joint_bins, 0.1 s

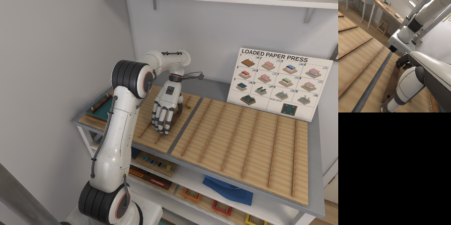R joints -4 37 77 -44 130 137, 560 21 43, 0 0 -100, -100 0 0, 136, tips 22 -19 172, 30 157 171, 5 158 172, -17 153 171, -40 151 143. Torso joints 443. Base. Camera -103 -316 742, 66 36 -66, 44 -90 -5

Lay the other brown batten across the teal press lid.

122 126 128 130 131 132 255 128 128 128 128 128 128 128 128 128 128 128 128 128 128 128 128 128 128 128
